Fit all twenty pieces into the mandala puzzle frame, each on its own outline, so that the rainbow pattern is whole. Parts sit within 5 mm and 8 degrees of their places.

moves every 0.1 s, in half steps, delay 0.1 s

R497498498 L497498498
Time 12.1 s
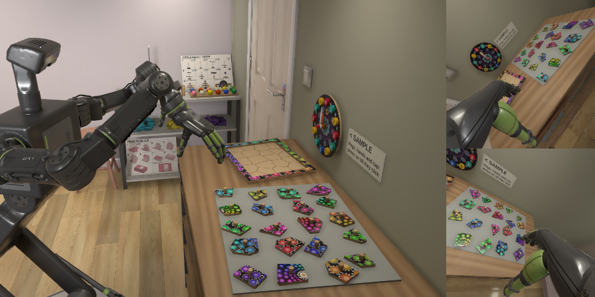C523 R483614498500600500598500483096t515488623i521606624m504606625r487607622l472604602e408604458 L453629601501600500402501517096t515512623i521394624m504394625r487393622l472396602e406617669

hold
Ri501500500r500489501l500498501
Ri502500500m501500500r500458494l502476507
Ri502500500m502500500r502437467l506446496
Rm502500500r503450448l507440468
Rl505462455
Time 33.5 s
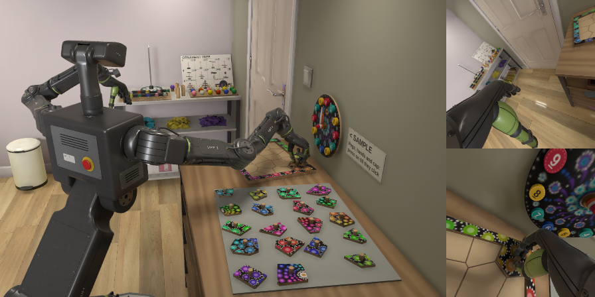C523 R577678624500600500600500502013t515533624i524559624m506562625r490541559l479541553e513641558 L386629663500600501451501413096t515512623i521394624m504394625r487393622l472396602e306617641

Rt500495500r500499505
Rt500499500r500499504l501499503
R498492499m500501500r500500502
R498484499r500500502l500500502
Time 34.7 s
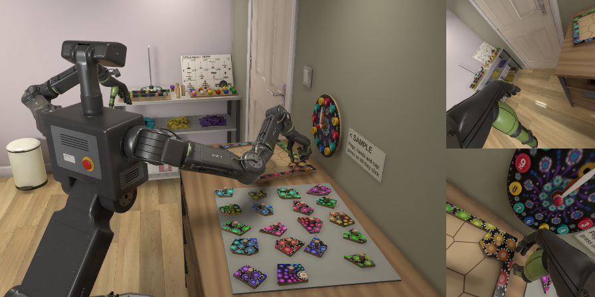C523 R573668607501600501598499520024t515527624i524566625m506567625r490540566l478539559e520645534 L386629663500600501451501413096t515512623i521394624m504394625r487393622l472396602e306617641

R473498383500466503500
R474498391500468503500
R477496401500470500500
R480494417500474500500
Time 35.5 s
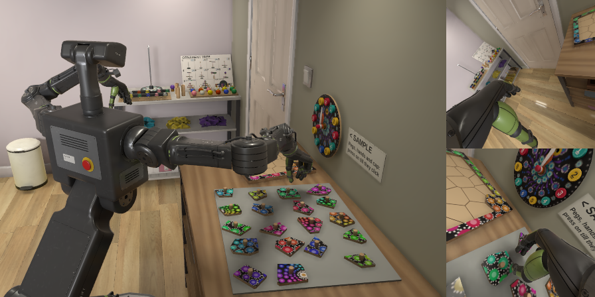C523 R564668566500600500580500560024t515527624i524566625m506567625r490540566l478539559e514605482 L386629663500600501451501413096t515512623i521394624m504394625r487393622l472396602e306617641

R475496382500468500500
R475494382502468501500
R474496384502466501500
R473498383499464502500
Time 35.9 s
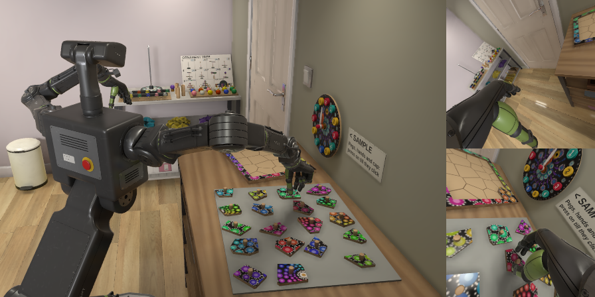C523 R558668539501600500563500578024t515527624i524566625m506567625r490540566l478539559e496590466 L386629663500600501451501413096t515512623i521394624m504394625r487393622l472396602e306617641

R471500384499462502500
R470500383500462503500
R470500386500464503500
R471500392499464502500
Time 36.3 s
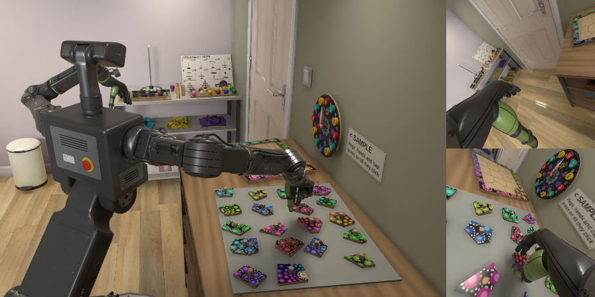C523 R553668514500600501541499591024t515527624i524566625m506567625r490540566l478539559e482601453 L386629662500600501451501413096t515512623i521394624m504394625r487393622l472396602e306617641

R476500405497468500500
R481500423497474500500
R486502444499482502500
R491504464499488502500
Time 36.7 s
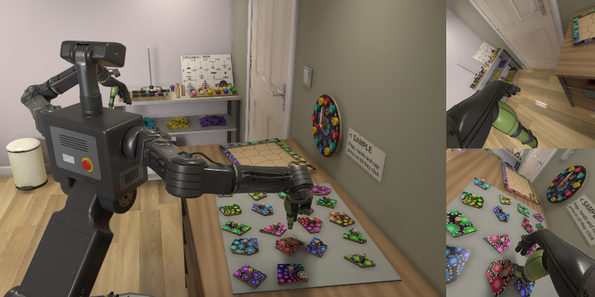C523 R549668496501600501523499597024t515527624i524566625m506567625r490540566l478539559e477606449 L386629662500600501451501413096t515512623i521394624m504394625r487393622l472396602e306617641

R495506482
R498506496497498500500
R500504500
R500502503
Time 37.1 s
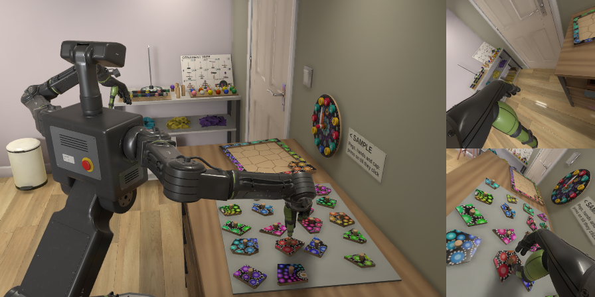C523 R548670491500600500517500599024t515527624i524566625m506567625r490540566l478539559e476608449 L386629662500600501451501413096t515512623i521394624m504394625r487393622l472396602e306617641

hold
hold
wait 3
R499498504
R500498507
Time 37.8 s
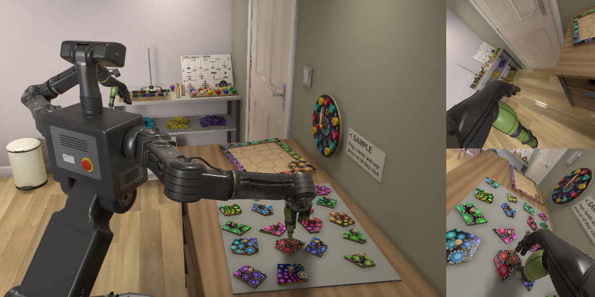C523 R548670491500600500517500598024t515527624i524566625m506567625r490540566l478539559e476608449 L386629662500600501451501413096t515512623i521394624m504394625r487393622l472396602e306617641

hold
hold
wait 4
R497510500
R496522499
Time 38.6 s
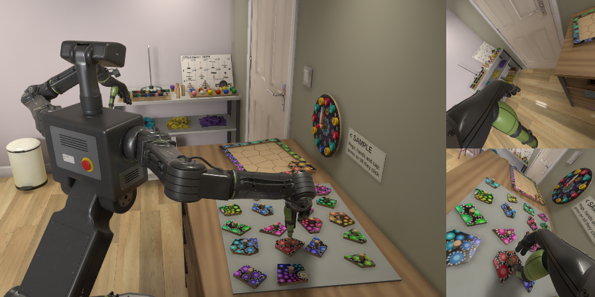C523 R548670491500600500517500599024t515527624i524566625m506567625r490540566l478539559e477608449 L386629662500600501451501413096t515512623i521394624m504394625r487393622l472396602e306617641

R498534499
R500538500
R499534502
R499522502
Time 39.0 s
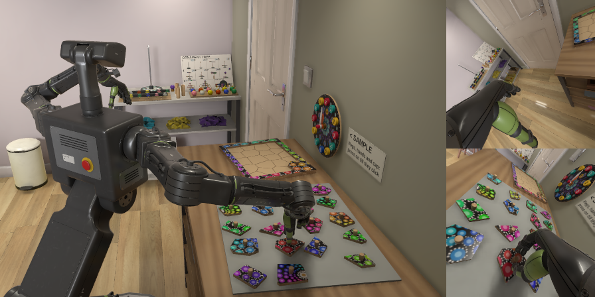C523 R548678491500600500517500598024t515527624i524566625m506567625r490540566l478539559e477611449 L386629662500600501451501413096t515512623i521394624m504394625r487393622l472396602e306617641

R499510502
hold
hold
hold
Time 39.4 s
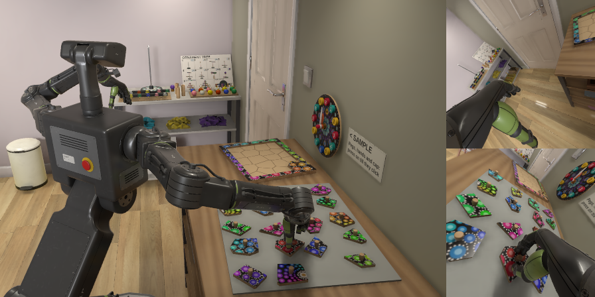C523 R547681491500600500517500599024t515527624i524566625m506567625r490540566l478539559e478612449 L386629662500600501451501413096t515512623i521394624m504394625r487393622l472396602e306617641

Rt500510500i500490500m500490500
Rt500504500i500498500m500499500r500500499
Rt500503500i500496500m500497500r499500500
Rt500504500i500496500m500495500r500500501
Rm500496500r500500501
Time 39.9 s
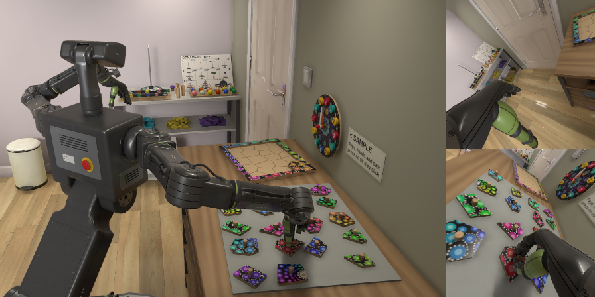C523 R547680491500600500517500599015t515532624i524561626m506563625r490540566l478539559e478612449 L386629662500600501451501413096t515512623i521394624m504394625r487393622l472396602e306617641

Rt500504500m500495500
Rt500504499i499497499m500499499r500500499
Rm500498499r500500497l501501498
R499492502t500505498i500497499m500497499
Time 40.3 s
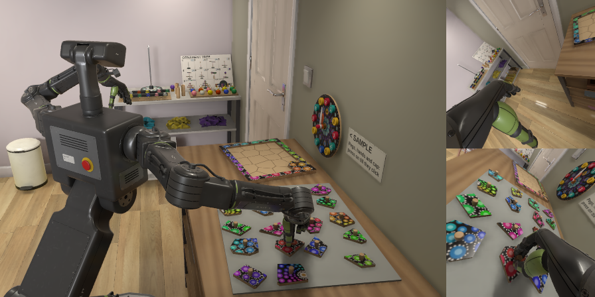C523 R547680491500600500517500598007t515535625i524557626m506559625r490540566l478539559e478612449 L386629662500600501451501413096t515512623i521394624m504394625r487393622l472396602e306617641

R499480502r500500497l501500497
R499466509r500500497l500500498
R501456520500502500500l500501498e500478503
R503454537500504500500e505472506
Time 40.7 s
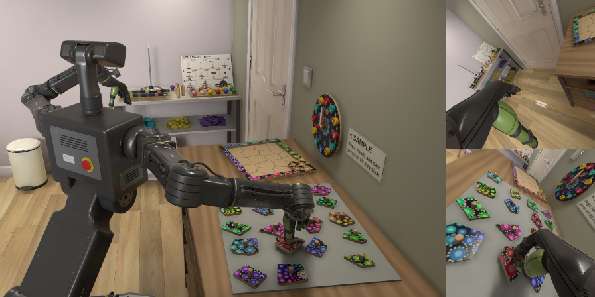C523 R547677491500600500517500598006t515536624i524556625m506558625r490540563l479539556e477610449 L386629662500600501451501413096t515512623i521394624m504394625r487393622l472396602e306617641

R506460561500506500500
R509472587500510500500
R510482610500512500500r500501499
R512490621500514500500
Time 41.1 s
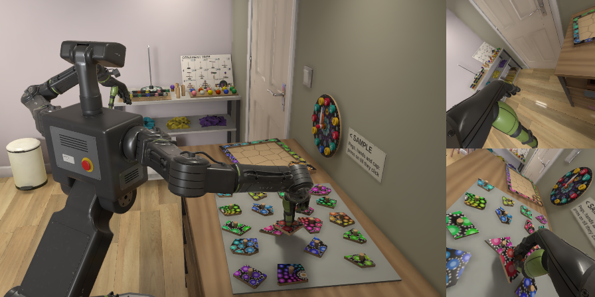C523 R549669503500600500522500598006t515536624i524556625m506558625r490540561l479540555e480605451 L386629662500600501451501413096t515512623i521394624m504394625r487393622l472396602e306617641

R513496627500514500500
R513498627501514498500
R512498629501516498500t500505499m500496498l500500499
R512498626500516500500r500501499
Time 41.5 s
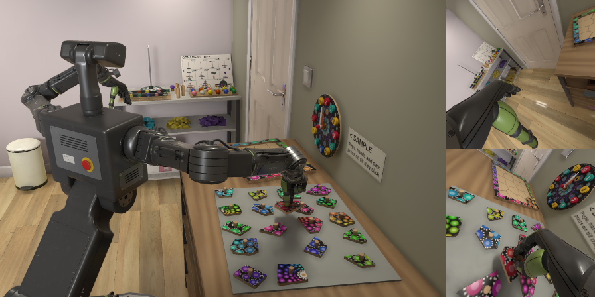C523 R551668530500600500532500595006t515536624i524556625m506558626r490541561l479540555e491601459 L386629663500600501451501413096t515512623i521394624m504394625r487393622l472396602e306617641

R510498625500514500500
R510498625501514498500t501506499
R512498626501516498500r500500499
R513498624501516498500
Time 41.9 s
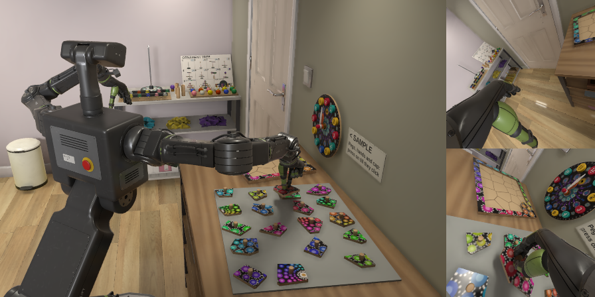C523 R554668560500600500543500590006t516536625i524556625m507558625r490542560l478540554e510607476 L386629663500600501451501413096t515512623i521394624m504394625r487393622l472396602e306617641

R513498624501516498500
R513498624501516498500
R511498623500516500500
R510498622498514499500t500505498m499497499
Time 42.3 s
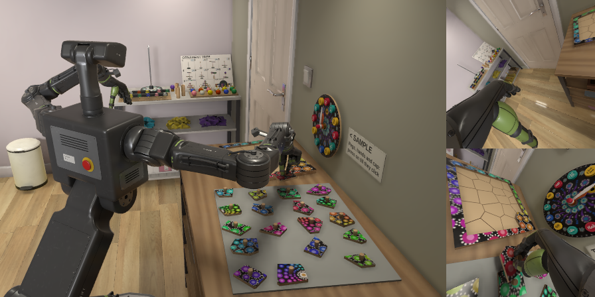C523 R557668587499600500553500585006t516536625i524556625m507558625r490542559l478540554e521629497 L386629663500600501451501413096t515512623i521394624m504394625r487393622l472396602e306617641

R509498616500514497500
R506500602500512497500t500504499m500497499r500500501e509530612
R506504582500508497500t500505498
R504508557501506498500
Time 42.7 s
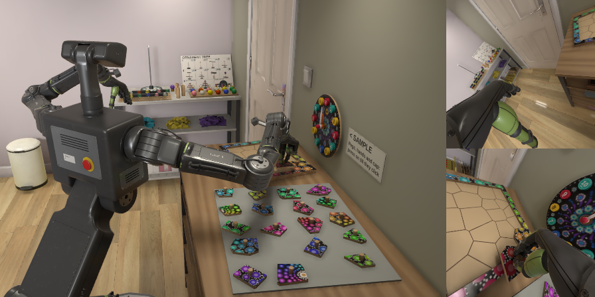C523 R558669611499600500561501579006t516536624i524556625m506558625r490542560l478540554e524637522 L386629663500600501451501413096t515512623i521394624m504394625r487393622l472396602e306617641

R502518536501504498500m500496498r500500499
R503520517
R501522506t499504500m500497499
R498518499t499504499r500500501
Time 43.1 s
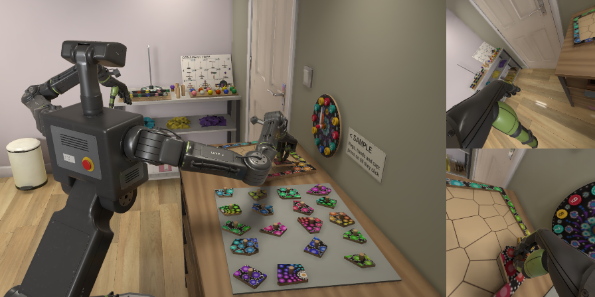C523 R559672618500600500563500578006t516536624i524556625m507558625r490542559l478540554e523639527 L386629663500600501451501413096t515512623i521394624m504394625r487393622l472396602e306617641

R497510498
Ri499499500
hold
hold
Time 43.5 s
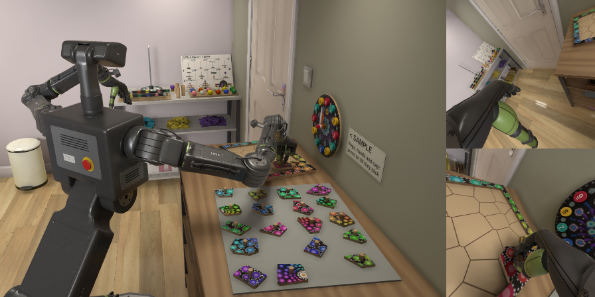C523 R559675618500600500563500578006t515536624i524556625m507558626r490542560l478540554e523640526 L386629663500600501451501413096t515512623i521394624m504394625r487393622l472396602e306617641

hold
hold
R501496496500502500500
hold
R498496496
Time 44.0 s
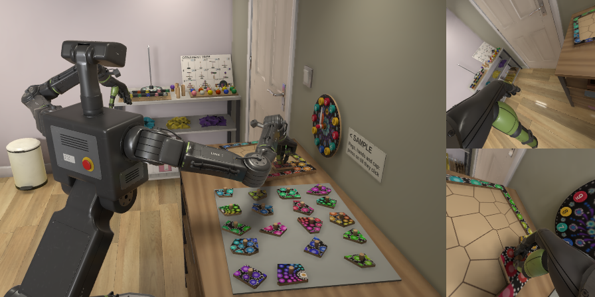C523 R559675618500600500563500577006t515536624i524556626m507558626r490542560l478540554e523640526 L386629663500600501451501413096t515512623i521394624m504394625r487393622l472396602e306617641

hold
hold
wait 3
R500500500503498500500
R500504500504496498500
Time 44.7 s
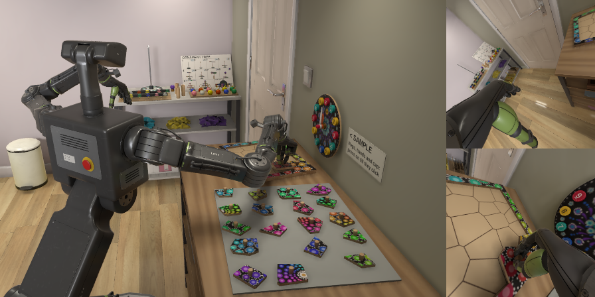C523 R559675617500600500563500577006t515536624i524556626m507558626r490542560l478540554e523640526 L386629663500600501451501413096t515512623i521394624m504394625r487393622l472396602e306617641

R500506497
R500508497
R498510499
R498510499
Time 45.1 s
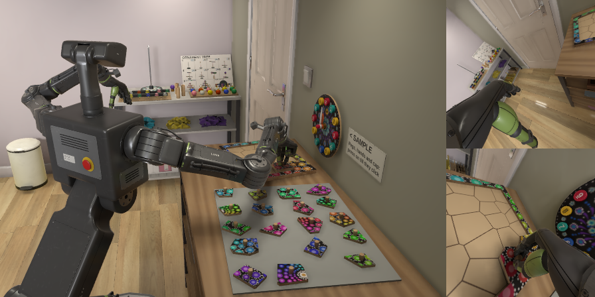C523 R559677617501600502562498578006t515536624i524556626m507558626r490542560l478540554e523641525 L386629663500600501451501413096t515512623i521394624m504394625r487393622l472396602e306617641

R502506497
R506502495
R505500493
R503500495
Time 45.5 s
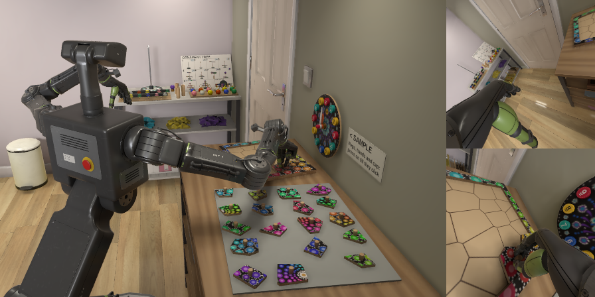C523 R560679617501600502562498578006t515536624i524556626m507558626r490542560l478540554e522641525 L386629663500600501451501413096t515512623i521394624m504394625r487393622l472396602e306617641

hold
R500500497
hold
hold
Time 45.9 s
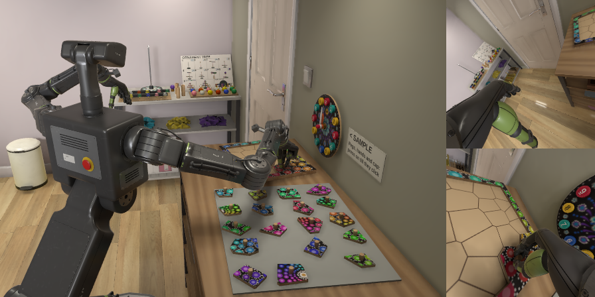C523 R561679617501600502562498578006t515536624i524556626m507558625r490542560l478540554e522642524 L386629663500600501451501413096t515512623i521394624m504394625r487393622l472396602e306617641

hold
Rt500502500i500499500m500498499
Rt500499500i500499500m500499500
Rt500498500i500502500m500502500
Rt500496500i500504500m500505500
Rt500491500i500512500m500510500r500500501l500500501
Rt500493500i500512499m500507500r500499503l500500502
Ri500506500r500498503
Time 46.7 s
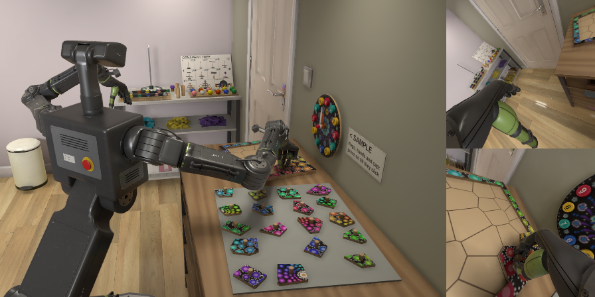C523 R561679616501600501562498578016t515531625i524561626m507563626r490542560l478540554e522642524 L386629663500600501451501413096t515512623i521394624m504394625r487393622l472396602e306617641

Rr500499503l500500502
R498492499
R498482499i500499500r500500502l500500502
R496470495501496498500r500500502
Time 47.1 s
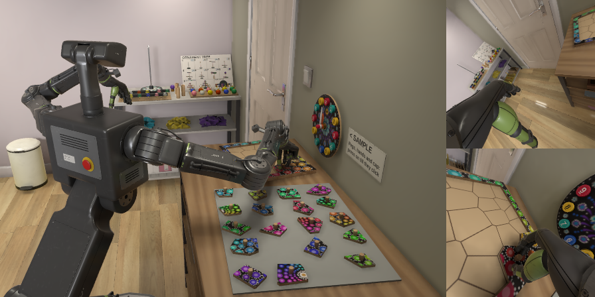C523 R561679616501600502562498578026t515527624i524568626m507567625r490540564l478540557e522641524 L386629663500600501451501413096t515512623i521394624m504394625r487393622l472396602e306617641

R491458489500492500500
R484456474499484502500l501499502
R476464458499474502500
R465476441499460502500l501499501
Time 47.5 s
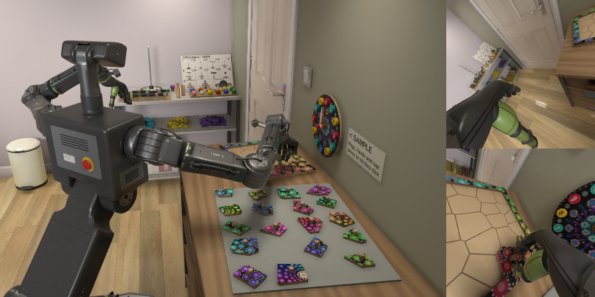C523 R559671613501600501555499584026t515526624i524567626m507567625r490540566l479540559e523638518 L386629663500600501451501413096t515512623i521394624m504394625r487393622l472396602e306617641

R455482424499448502500
R451490414499442502500
R447494411499442502500
R446496413500442500500
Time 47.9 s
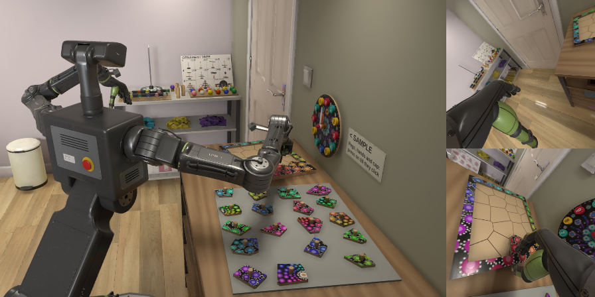C523 R551668599500600500525500597026t515526624i524567626m507567625r490540566l479539560e523633504 L386629663500600501451501413096t515512623i521394624m504394625r487393622l472396602e306617641

R446498413500440500500
R448498414500440503500
R453498418500444503500
R459498427499452502500
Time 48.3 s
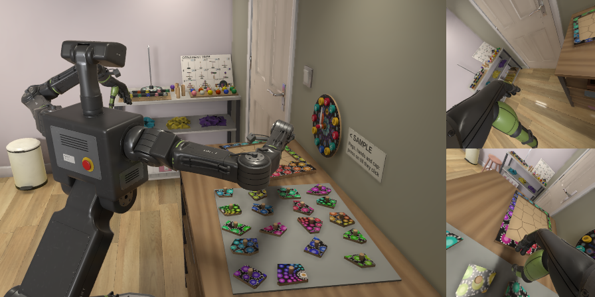C523 R540668580501600500482500598026t515526624i524567626m507567625r490540566l479539560e518621488 L386629663500600501451501413096t515512623i521394624m504394625r487393622l472396602e306617641

R464500440499460502500
R472504456500470503500
R482506473499482502500
R490506486500490500500
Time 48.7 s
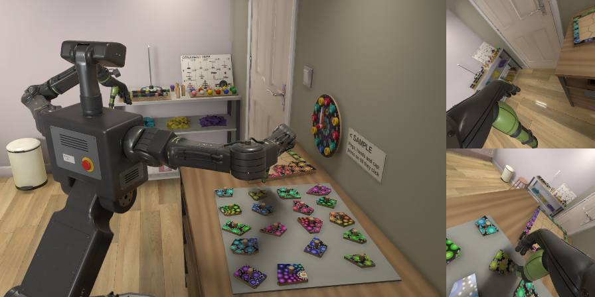C523 R532669567500600500452500588026t515526624i524567626m507567625r490540566l479539560e514610481 L386629663500600501451501413096t515512623i521394624m504394625r487393622l472396602e306617641

R497506493
R500504497
hold
R497500500
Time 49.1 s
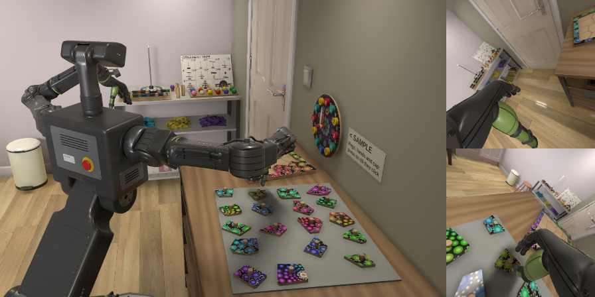C523 R531670565500600500450500586026t515526624i524567626m507567625r490540566l479539560e514610480 L386629663500600501451501413096t515512623i521394624m504394625r487393622l472396602e306617641

hold
hold
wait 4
R497510500
R497522500
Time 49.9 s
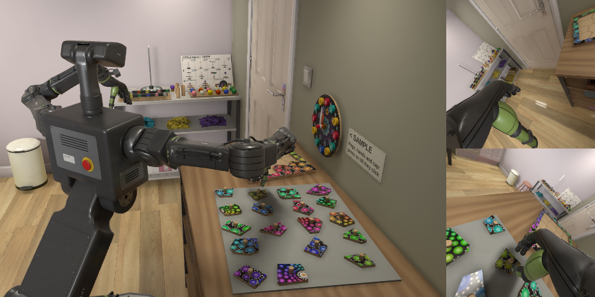C523 R531670566500600500450500586026t515526624i524567626m507567625r490540566l479539560e514610480 L386629663500600501451501413096t515512623i521394624m504394625r487393622l472396602e306617641

R497534500
R498538499
R498532499
R498522499
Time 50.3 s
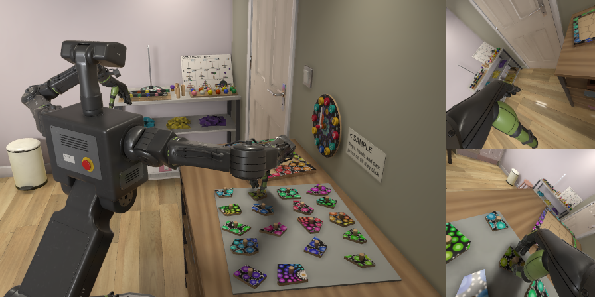C523 R531678566500600500450500586026t515526624i524567626m507567625r490540566l479539560e514611481 L386629663500600501451501413096t515512623i521394624m504394625r487393622l472396602e306617641

R498510499
hold
hold
Rt500506500i500494500m500494500
Rt500511500m500489500
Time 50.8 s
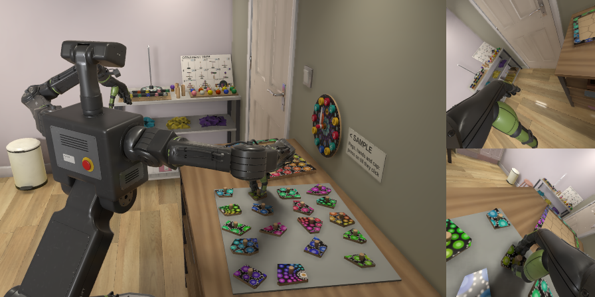C523 R531680566500600500450500586025t515527624i524567626m507567625r490540566l479539560e515612482 L386629663500600501451501413096t515512623i521394624m504394625r487393622l472396602e306617641

Rt500505500i500493500m500494500
Rt500505500i500493500m499495500
Rt500502499i500497499m499498499
Rt500507498i499497498m500496498r500500497l500500498
